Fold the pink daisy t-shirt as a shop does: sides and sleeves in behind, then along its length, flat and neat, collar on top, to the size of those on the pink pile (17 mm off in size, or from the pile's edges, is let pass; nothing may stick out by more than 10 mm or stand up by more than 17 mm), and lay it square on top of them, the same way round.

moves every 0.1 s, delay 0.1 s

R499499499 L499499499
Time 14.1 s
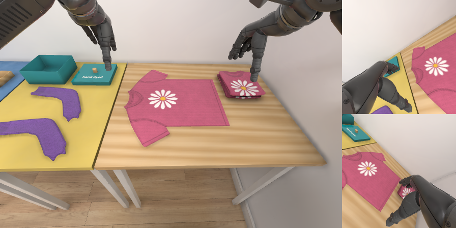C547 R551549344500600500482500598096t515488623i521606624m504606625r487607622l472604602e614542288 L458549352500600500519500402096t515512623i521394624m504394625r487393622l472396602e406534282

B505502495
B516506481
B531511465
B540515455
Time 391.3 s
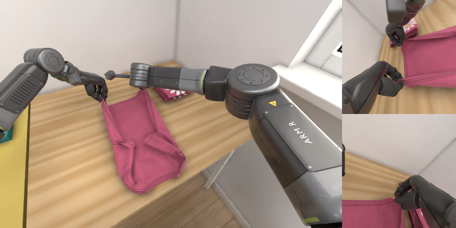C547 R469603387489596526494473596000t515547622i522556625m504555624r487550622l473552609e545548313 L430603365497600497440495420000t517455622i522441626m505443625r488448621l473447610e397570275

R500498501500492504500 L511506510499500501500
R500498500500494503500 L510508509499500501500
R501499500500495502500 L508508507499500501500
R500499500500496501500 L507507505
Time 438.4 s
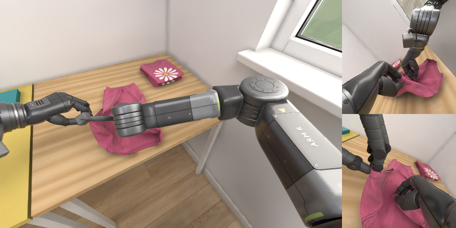C547 R458607334477597509481486597000t516544622i521558625m504554624r488552622l473554609e553556314 L437586323532589533438546436000t517454621i522441626m505446624r488449622l473447609e370575228

R498506498 L501499499501500499500
hold
hold
hold
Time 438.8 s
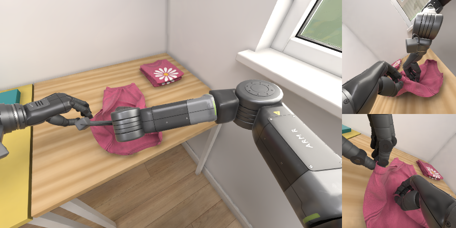C547 R457610333477597509481486597000t516544622i521558625m504554624r488552622l473554609e552558314 L437586323533588534439547437000t517454621i522441626m505446624r488449622l473447609e370575227

hold
R501498499500499500500
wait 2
R504499500
R506500500
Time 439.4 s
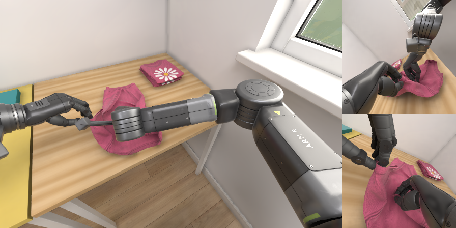C547 R457610333477597509480486597000t516544622i521558625m504554624r488552622l473554609e552558314 L437586323533588534439547437000t517454621i522441626m505446624r488449622l473447609e370575228

R508500500
R508501500501500499500
R508500500
R507500499
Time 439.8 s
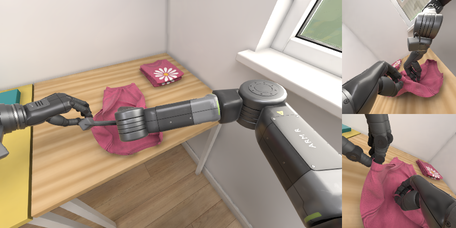C547 R459610334477597509480486597000t516544622i521558625m504554624r488552622l473554609e554558314 L437586323533588534439547437000t517454621i522441626m505446624r488449621l473447609e370575228

Rt501510495i500493497m500501499r500504500l499505500
Rt499492501i500504500m500510501r500511500l499509500
R501499500t499480502i500512500m500513501r500515500l500513500
Rt499477502i500513500m500515501r500510500l500514500
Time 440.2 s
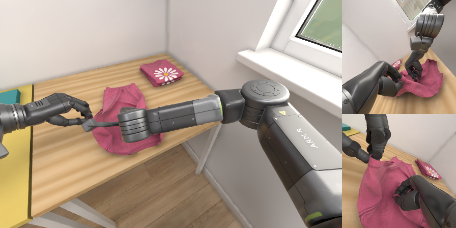C547 R461610334478597510480486597000t516544622i521559625m504557624r487557622l472558609e555558314 L437586323533588534439547437000t517454621i522441626m505446624r488449622l473447609e370575228

Rt499484501i500509500m500508500r500509500
Rt500494500l500506500
hold
hold
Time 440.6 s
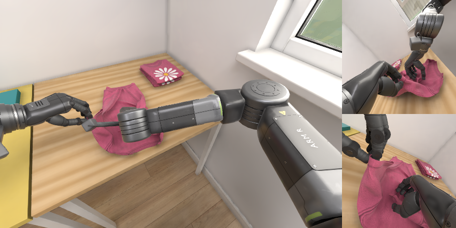C547 R461610334478597510480486597034t515522624i521571625m504571625r487570622l472572609e555558314 L437586323533588534439547437000t517454621i522441626m505446624r488449621l473447609e370575228

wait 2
R502492500500500499500t500498500i500502500m500502500r500502500l500502500
R502486500t500497500i500504500m500504500r500504500l500504500
R503480501t500497500r500504500l500504500
R505479502499501500500t500497500i500503500m500503500r500503500l500503500
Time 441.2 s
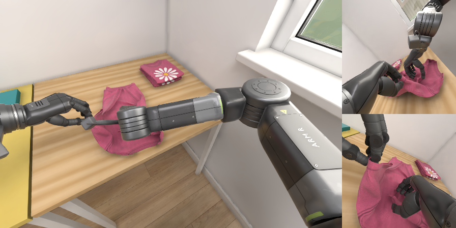C547 R461608334479597510480486597037t515521624i521573625m504573625r487573622l472575609e555556314 L437586323533588534439547437000t517454621i522441626m505446624r488449622l473447609e370575227

R507476506t500497500i500503500m500503500r500503500l500503500
R509475508500501500500t500497500m500503500r500503500l500503500
R511474511
R513474514501501500500
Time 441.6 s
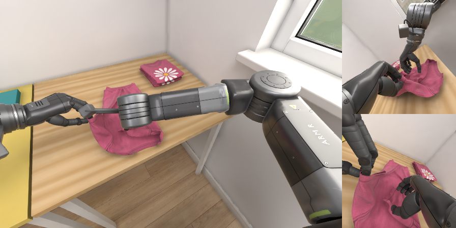C547 R463600336479597509481487597045t515517624i521577625m504577625r487577622l472579609e558551315 L437586323533588534439547437000t517454621i522441626m505446624r488449622l473447609e370575228

R515475517
R517478519502501500500
R518480520
R518482521502501500500
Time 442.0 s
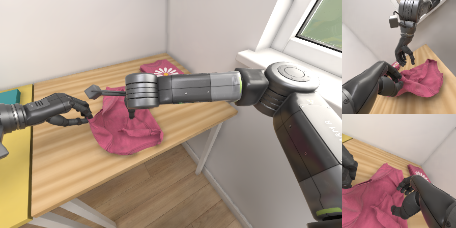C547 R468591343479597511482485597046t515516624i521577625m504578625r487578622l472580609e563546314 L437586323533588534439547437000t517454621i522441626m505446624r488449622l473447609e370575227

R517483522
R518484522502501500500
R518485522502501500500
R518487523503501500500
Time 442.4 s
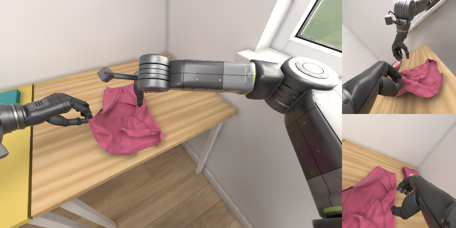C547 R475584351480597513483483597046t515516624i521577625m504578625r487578622l472580609e569544313 L437586323533588534439547437000t517454621i522441626m505446624r488449622l473447609e369575227

R517489523
R517491522502501499500
R516492520502501499500
R515494519
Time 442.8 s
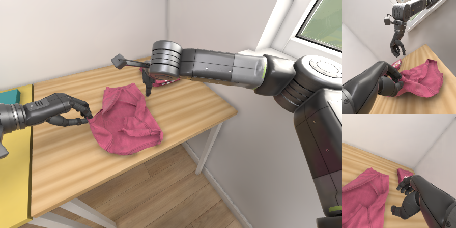C547 R481580360480597516484481597046t515516624i521577625m504578625r487578622l472580609e573542312 L437586323533588534439547437000t517454621i522441626m505446624r488449622l473447609e369575227

R514496517502500500500
R511497515502500500500
R508498509
hold
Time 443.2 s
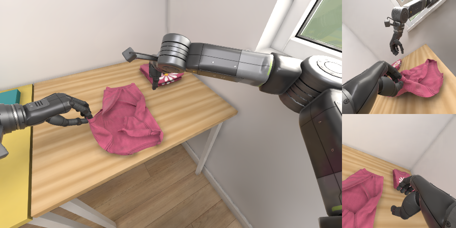C547 R486579368481596518484479596046t515516624i521577625m504578625r487578622l472580609e576542312 L437586323533588534439547437000t517454621i522441626m505446624r488449621l473447609e369575227

hold
hold
L505496501499499501500
L508494503498499502500
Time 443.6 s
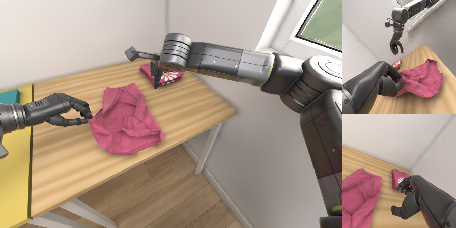C547 R487579369481596519484478596046t515516624i521577625m504578625r487578622l472580609e576542312 L437586323533588534439547437000t517454621i522441626m505446624r488449621l473447609e369575227

L511493505498500503500
L512494505498500503500
L514493505497500503500
L514493505497500503500
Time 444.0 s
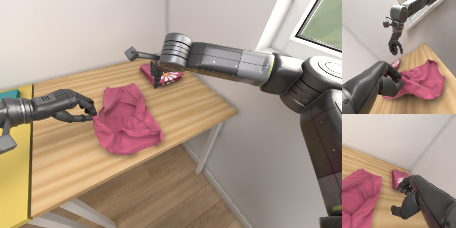C547 R487579369481596519485478596046t515516624i521577625m504578625r487578622l472580609e576542311 L441584325530590531438543435000t517454621i522441626m505446624r488449621l473447609e371576233

L515494506497500504500
L516495507497500504500
L517495507496500504500
L518497508496500504500
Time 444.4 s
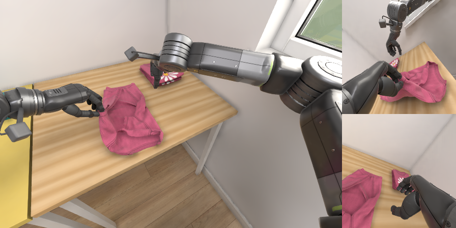C547 R487579369481596519484478596046t515516624i521577625m504578625r487578622l472580609e576542311 L446583328525593527436537433000t517454621i522441626m505446624r488449621l473447609e374576241

L519499508496500504500
L520501509496500504500
L520502509496500504500
L521503509496500504500e514496525
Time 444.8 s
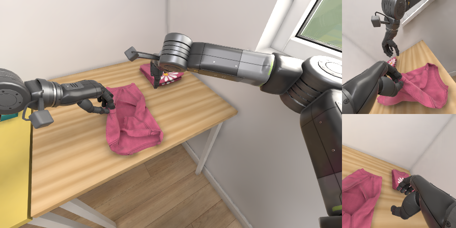C547 R487579369481596519485478596046t515516624i521577625m504578625r487578622l472580609e576542311 L453583331521596521434530431000t517454621i522441626m505446624r488449621l473447609e378576251

L520505509496501505500
L520506510496501505500
L519507509496501504500
L519509508496501504500
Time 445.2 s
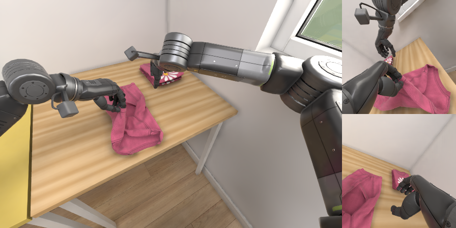C547 R487579368481596519485478596046t515516624i521577625m504578625r487578622l472580609e576542311 L460586335515598515432521430000t517454621i522441626m505446624r488449621l473447609e384574260

L517511507496501504500
L517513508497502504500
L515514507497502504500
L515515507497502504500
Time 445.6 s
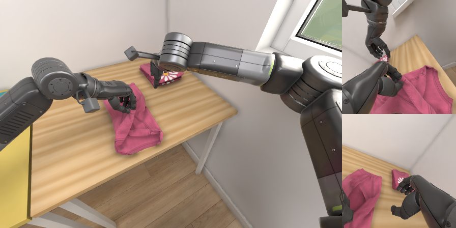C547 R487579368481596519485478596046t515516624i521577625m504578625r487578622l472580609e576542311 L466590338510599510429514431000t517454621i522441626m505446624r488449621l473447609e390574267

L513515506497501503500
L512515505497501503500
L511515505497501503500
L510514505497502503500
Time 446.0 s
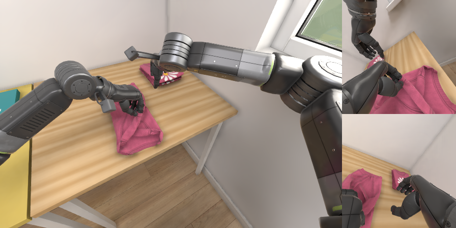C547 R487579368481596519485478596046t515516624i521577625m504578625r487578622l472580609e576542311 L471597340506600505428508432000t517454621i522441626m505446624r488449621l473447609e395576272

L510513504498502503500
L509512503498501503500
L507512503498501502500
L506511503498501502500
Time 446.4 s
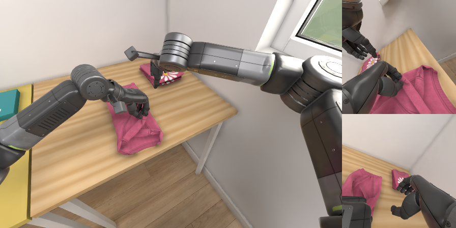C547 R487579368481596519485478596046t515516624i521577625m504578625r487578622l472580609e576542311 L474602342502600502426502433000t517454621i522441626m505446624r488449621l473447609e400576275

L506511502499501502500
L505508502
L503504501500501501500
L501501500
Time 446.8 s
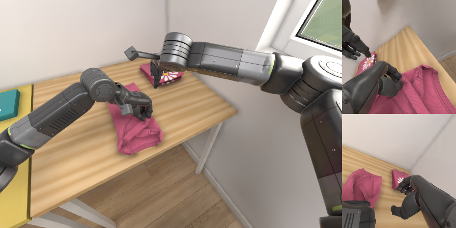C547 R487579368481596519485478596046t515516624i521577625m504578625r487578622l472580609e576542311 L476607343500600500425500434000t517454621i522441626m505446624r488449622l473447609e403578276

hold
hold
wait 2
L501499498 B501500500
L502499497 B502501501
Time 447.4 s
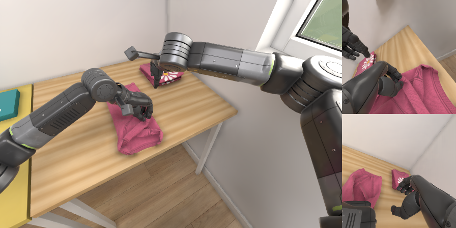C547 R487579368481596519485478596046t515516624i521577625m504578625r487578622l472580609e576542311 L476607343499600500425499434000t517454621i522441626m505446624r488449621l473447609e403578277

L504499495 B504501501
L505499494 B506502502
L506499492 B508502502
L507499491500501500500 B509503503
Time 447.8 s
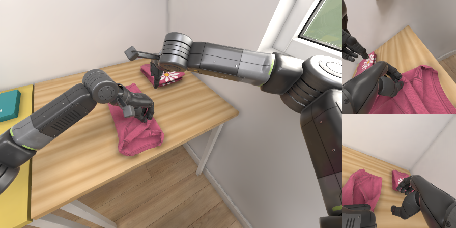C547 R487579368481596519485478596046t515516624i521577625m504578625r487578622l472580609e576542311 L478607342499600500425499434000t517454621i522441626m505446624r488449621l473447609e404578277

L509499490 B510503504
L510499489500501500500 B511504504
L511499487 B512504504
L511499485500501500500 B514505504
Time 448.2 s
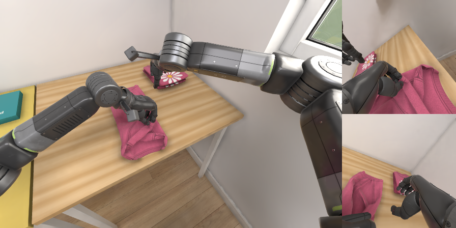C547 R487579368481596519484478596046t515516624i521577625m504578625r487578622l472580609e576542311 L481607338499600500424499435000t517454621i522441626m505446624r488449621l473447609e404579276

L512499485 B515505505
L513499485500501500500 B515505505
L513499484 B515505505
L514498483500502500500e502499501 B516505505
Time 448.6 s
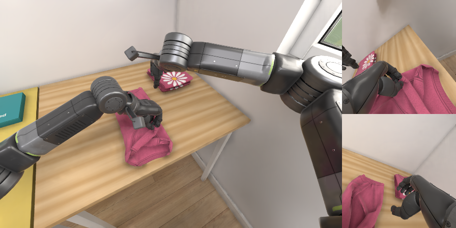C547 R487579368481596519485478596046t515516624i521577625m504578625r487578622l472580609e577542310 L486607333499600500423499436000t517454621i522441626m505446624r488449622l473447609e405580276

R500498499 L514498483 B517505506
L513499484 B516505506
L513500483500501500500 B516505506
L513499483 B516505505
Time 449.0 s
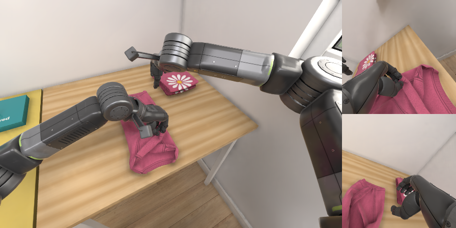C547 R487579369481596519485478596046t515516624i521577625m504578625r487578622l472580609e576542310 L491607327499600500422499437000t517454621i522441626m505446624r488449621l473447609e406580277

R500498498 L512498484500502500500 B516505505
L512499485 B514505504
L511499486 B513505504
L511499486500501500500 B513504504
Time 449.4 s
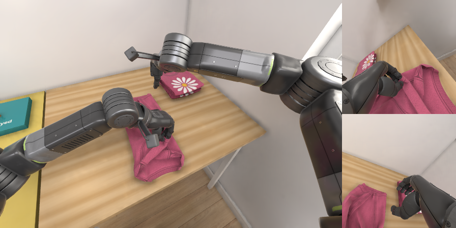C547 R487579368481596519485478596046t515516624i521577625m504578625r487578622l472580609e576542310 L496607321499600500421499438000t517454621i522441626m505446624r488449621l473447609e408581277

L509498488 B512504504
L508499489 B510503504
L507499490 B509503503
L506499491500501500500 B508502503
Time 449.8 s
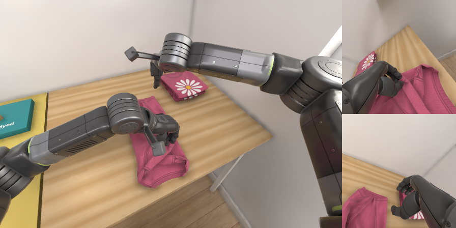C547 R487579369481596519485478596046t515516624i521577625m504578625r487578622l472580609e576542310 L500607317499600500421499439000t517454621i522441626m505446624r488449621l473447609e410582278

L505499493 B506502502
L504499495 B504501502
L502499496 B502501501
hold
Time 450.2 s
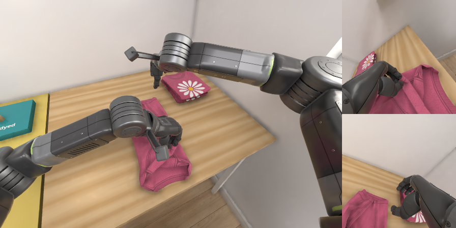C547 R487579368481596519485478596046t515516624i521577625m504578625r487578622l472580609e576542311 L502607314499600500420499440000t517454621i522441626m505446624r488449622l473447609e411582279

hold
hold
hold
R496502499499499500500t500503500i500498500m500497500r500496500l500498500
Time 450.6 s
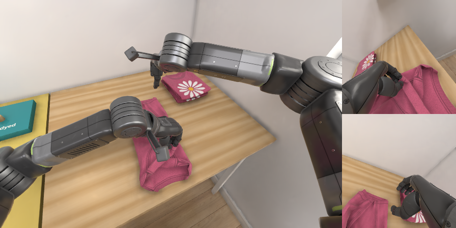C547 R487579369481596519485478596046t515516624i521577625m504578625r487578622l472580609e576542311 L501607314499600500420499440000t517454621i522441626m505446624r488449621l473447609e411582279

R493506499498497499500t500504500i500499500m500499500r500495500l500495500 L500500499
R489509499496496499500t501512499i500495500m500497500r500495500l500495500 L500501499
R489511499496496499500t500504500i500497500m500496500r500497500 L499501499
R487513498496496499500t500503500i500496500m500495500r500495500l500495500 L499501499
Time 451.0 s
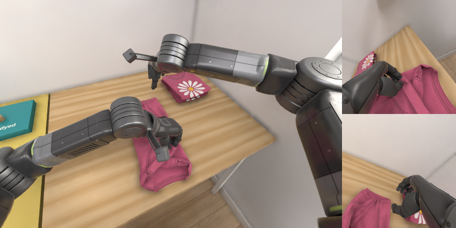C547 R484582368481597515481482596036t515524624i521574625m504575625r487573622l472575609e574543312 L502607314499600500420499440000t517454621i522441626m505446624r488449621l473447609e411583279

R487516498496495498500t499501501i500494501m500495501r500495500 L499501499
R486518499495495498500i500497500m500495500r500495500l501495500 L500502499
R486519499495495498500t500503500i500496500m500495500r500496500l501495500 L500502500
R487520499496495498500t500501500m500499500 L499502500500499499500
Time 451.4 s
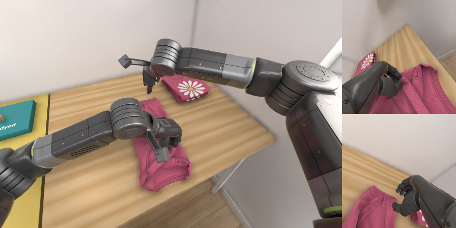C547 R479588368483598507474488596028t515525624i521569625m504569625r487567622l472570609e569545313 L501608314499600500420499440000t517454621i522441626m505446624r488449621l473447609e410583279

R488521498496495498500t501508498i500495499m500498499l500498500 L499502500
R490523498496496498500t500501500i500499500m500498500 L499502499
R490522498497496498500t500504500i500499500m500498500 L500502499
R492523498497497498500t501511497i500495499m500496499 L500502499
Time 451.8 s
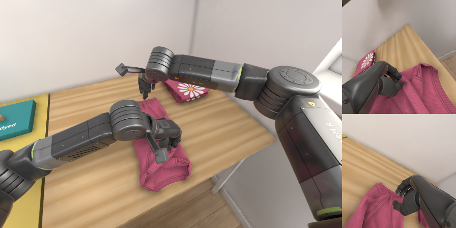C547 R475597367485599501468495595021t515529624i521566625m504566625r487565622l473567609e564549314 L501610315500600500421500439000t517454621i522441626m505446624r488449621l473447609e410584278

R493522498498497498500t499500500i500501500m500499500 L500501499
R494521498498498498500t500506498i500496499m500497499 L499501499
R495519498499498498500t499493502i500501501m500501501 L499501499
R496516499499498499500 L500501499
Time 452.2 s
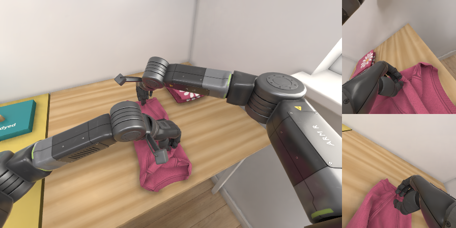C547 R472606367488599497465499593013t515535623i521563624m504563625r487565622l473567609e560553314 L501611315500600500421500439000t517454621i522441626m505446624r488449621l473447609e410584278

R498514499499498499500i500502501 L500501499
R498508499
hold
R500499499
